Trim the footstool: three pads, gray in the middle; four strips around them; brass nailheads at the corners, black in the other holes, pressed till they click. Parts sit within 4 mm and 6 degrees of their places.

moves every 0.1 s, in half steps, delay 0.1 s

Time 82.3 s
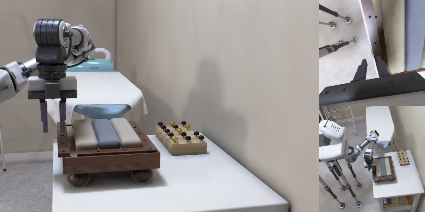C511 R434565503500600500597500526029e430521593

R477534528
R493538509
R504526502
R508510501500502500500
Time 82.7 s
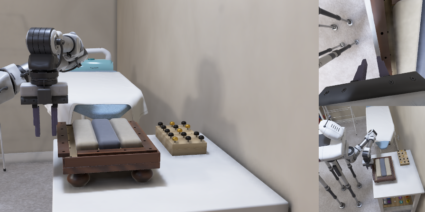C511 R430572508500600500597500526029e427526597

R514500503
R518500504
R520500504
R518500504
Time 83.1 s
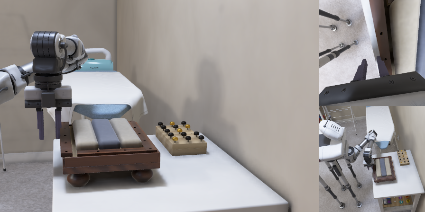C511 R433573509500600500597500525029e427527597

R512500503
hold
R502500500
hold
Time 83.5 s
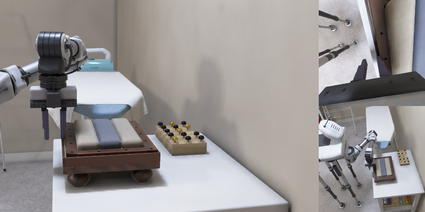C511 R435573509500600500597500525028e427527598

hold
hold
R498496500
R496492500
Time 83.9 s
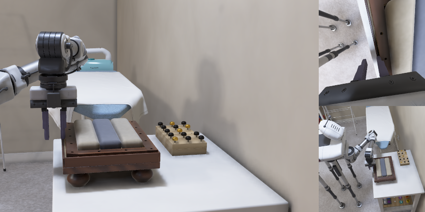C511 R435573509500600500597500525029e427527598

R501478506
R513464513500500500497
R527458529
R540458543e458480520
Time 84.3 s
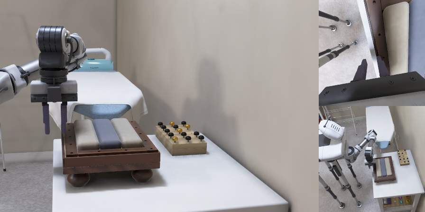C511 R437567511500600500597500525029e424526599

R554468558e445478524
R565478567e439476526
R572488576e451496525
R576494581e456494519
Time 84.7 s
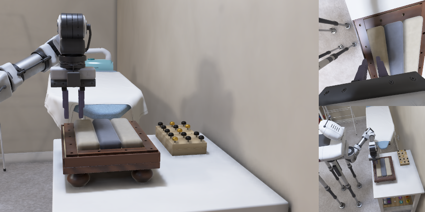C511 R449561524499600500597501525026e413523605

R576502581502500498500e462490512
R576506581e479504510
R576512579e493518509
R578516579e499516506
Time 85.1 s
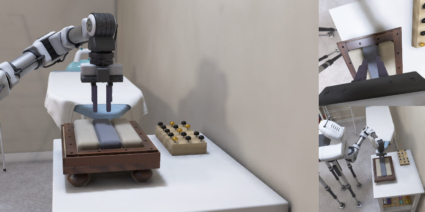C511 R465561541500600500597500525026e408524607

R578518579e496492500
R578520581e500490496
R576522581
R578526579
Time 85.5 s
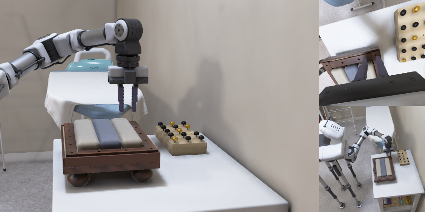C511 R481565559499600500597500525026e408524607

R578526579
R576526577
R574526574
R573526570
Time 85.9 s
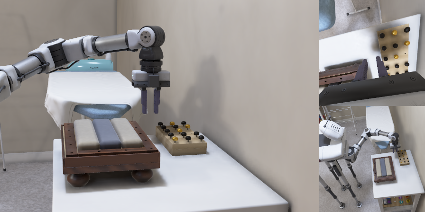C511 R497570576499600500597501525026e415529605

R564526561
R549524548
R533518532
R522514516
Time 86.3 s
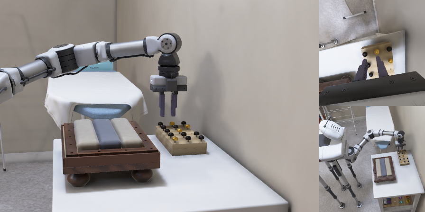C511 R508575588500600500597500525026e422532602

R511508507502500500500
hold
hold
hold
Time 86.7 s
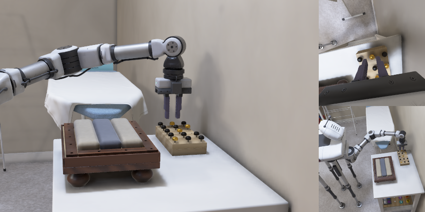C511 R510576590499600501597500525026e423532602

hold
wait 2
R500508500
R502516502
R502518504
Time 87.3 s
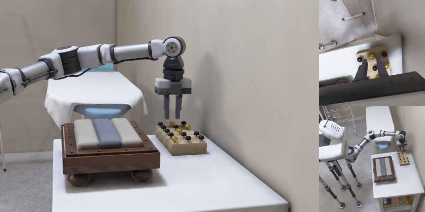C511 R510578590500600501597500525026e423533602

R500518502
R500516502
R500512502
R500506500500498500500
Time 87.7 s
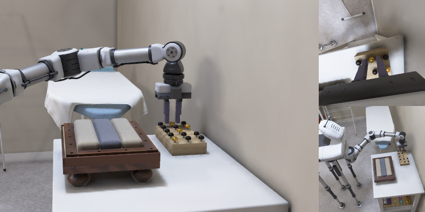C511 R510581591500600501597500525026e423534602

hold
hold
R500500500500500500475
hold
hold
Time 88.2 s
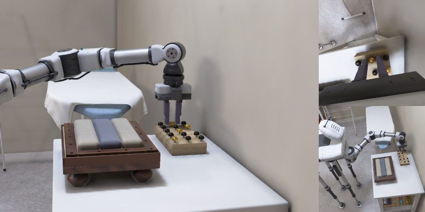C511 R510581590500600501597500526020e423534602

hold
hold
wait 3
R500474500
R498448498
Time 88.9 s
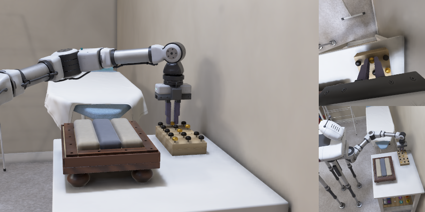C511 R510579590500600501597500526015e423533602

R486442482
R470452465
R450460442
R436464425
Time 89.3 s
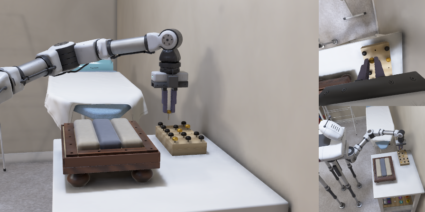C511 R504569583500600501597500526015e419528603

R428470418
R428476418
R428482418
R430486420
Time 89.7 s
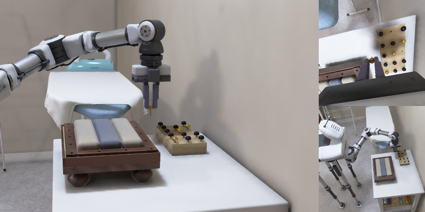C511 R489563566500600501597499526015e411523605

R443490433
R459492451
R479496474
R493498491
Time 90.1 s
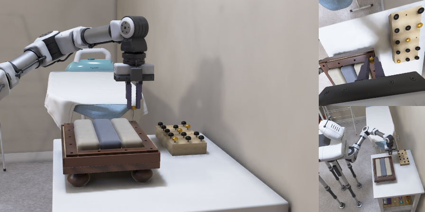C511 R480562555500600501597500526015e409521606

hold
hold
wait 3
R500506500
R498512500
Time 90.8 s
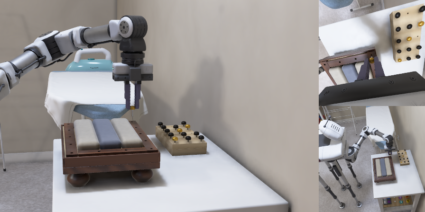C511 R480562555500600501597500526015e409521606

R498522500
R498528500
R498528500
R498524500
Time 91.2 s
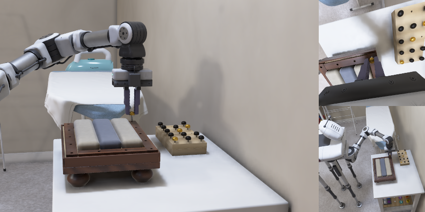C511 R480567555500600501597500526015e409523607

R500520500
R502518500
R500512500
hold
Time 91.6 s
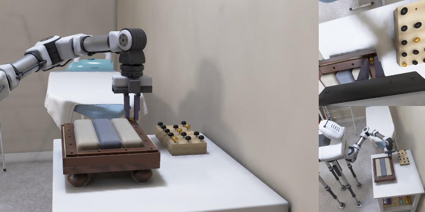C511 R480571555500600501597500526015e409525607

hold
R500516500
R500530500
R500532500
R500524500
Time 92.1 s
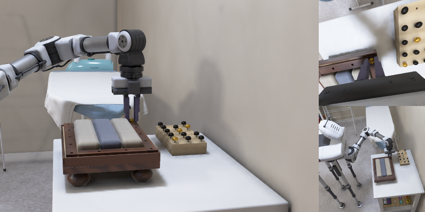C511 R480572555500600501597500526016e409526607

R500512500
R500498500500502500510
R500494500
hold
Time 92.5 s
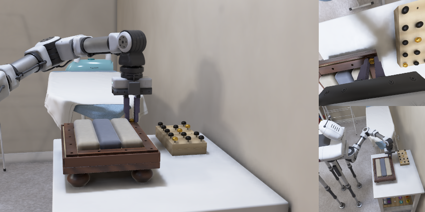C511 R480572555500600501597500525016e409526607

hold
hold
hold
R500488500
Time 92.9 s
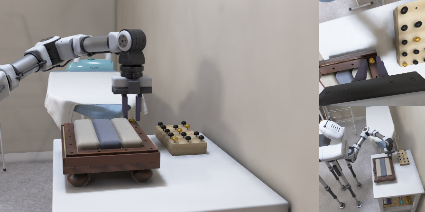C511 R480571555500600501597500525026e409525607

R502476502
R517476508
R537482514
R560494523
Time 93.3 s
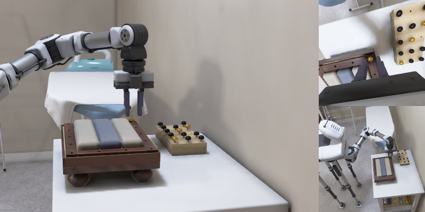C511 R483566556500600501597500525026e411523606

R577506530
R585520533
R585530533
R585538533
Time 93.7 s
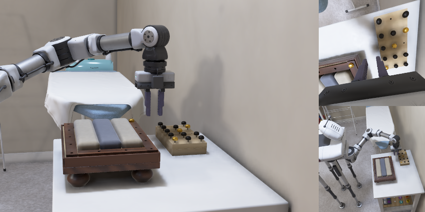C511 R500569563500600500597500525026e421526601

R583540533
R570538526
R550530519
R527518511
